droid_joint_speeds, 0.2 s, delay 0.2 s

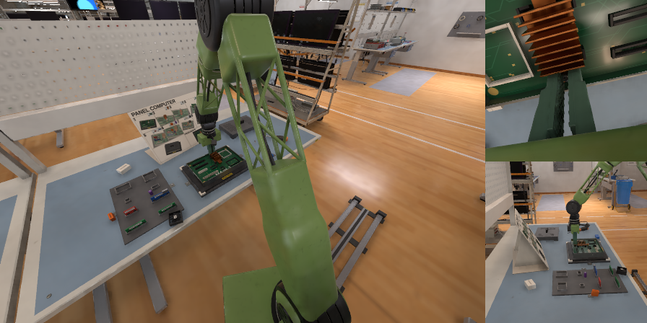R joints -19 32 110 2 39 -14, 739 235 48, -3 2 -100, -51 86 3, 8. Torso joints 550. Base. Camera 23 181 618, 74 -12 -66, -16 -99 0

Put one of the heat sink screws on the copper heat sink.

[0.00, -0.01, 0.00, 0.00, 0.01, 0.00, 0.78, 0.000, 0.000, 0.000, 0.00]
